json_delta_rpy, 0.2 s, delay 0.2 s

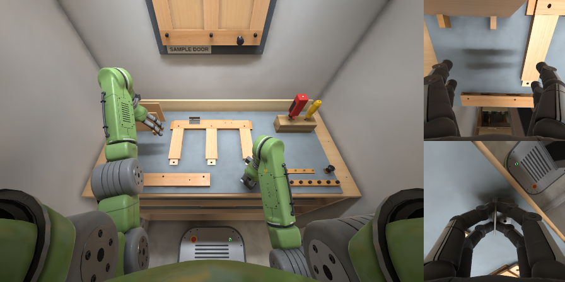R 349 -172 40, 0 0 -100, -71 71 -1, 0, tips 18 -4 146, 18 8 146, -18 6 146, -18 -6 146. L 536 302 146, 0 0 -100, 0 -100 0, 126, tips 18 74 147, 18 -74 147, -18 -74 147, -18 74 147. Base. Head 0 56. Camera 104 0 703, 56 0 -83, 0 -100 0

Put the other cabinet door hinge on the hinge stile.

{"right": {"position": {"x": -0.1, "y": -0.4, "z": 0.6}}}
